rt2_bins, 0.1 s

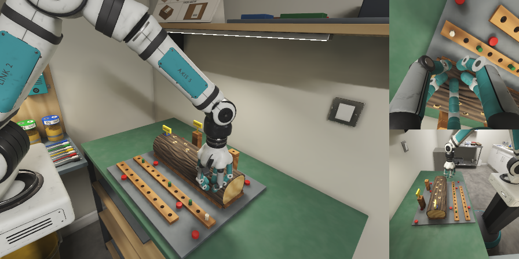R 531 -206 124, 0 1 -100, 42 91 1, 24, tips 0 -20 147, 19 -6 147, 12 16 146, -12 16 146, -19 -6 146. Base. Camera 132 -538 561, 62 66 -43, 74 -67 4

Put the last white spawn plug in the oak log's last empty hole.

0 117 121 118 128 128 123 216 128 128 128 128 128 128 128 128 128 128 128 128 128 128 128 128 128 128
